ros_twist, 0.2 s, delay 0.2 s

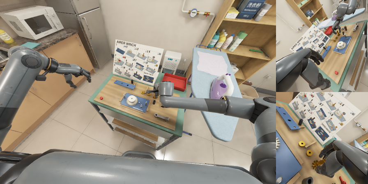R 545 -97 56, 0 1 -100, 100 1 0, 28, tips 17 25 124, 26 69 125, 6 69 125, -13 40 66. L 460 353 233, 0 0 -100, -71 71 0, 62, tips 17 -7 124, 27 -86 125, 6 -86 125, -13 -40 67. Camera 125 6 615, 61 5 -79, 8 -100 0

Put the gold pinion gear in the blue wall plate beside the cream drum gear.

right_twist: {linear: {x: -0.001, y: 0.001, z: -0.002}, angular: {x: 0.00, y: 0.00, z: 0.00}}
right_gripper: {position: 0.026}
right_thumb: {thumb_x: 0.000, thumb_y: 0.014, thumb_z: 0.001}
right_index: {index_x: -0.002, index_y: -0.013, index_z: 0.001}
right_middle: {middle_x: 0.000, middle_y: -0.008, middle_z: 0.001}
right_ring: {ring_x: 0.000, ring_y: 0.000, ring_z: 0.000}
left_twist: {linear: {x: 0.000, y: 0.000, z: 0.000}, angular: {x: 0.00, y: 0.00, z: 0.00}}
left_gripper: {position: 0.063}
left_thumb: {thumb_x: 0.000, thumb_y: 0.000, thumb_z: 0.000}
left_index: {index_x: 0.000, index_y: 0.000, index_z: 0.000}
left_middle: {middle_x: 0.000, middle_y: 0.000, middle_z: 0.000}
left_ring: {ring_x: 0.000, ring_y: 0.000, ring_z: 0.000}
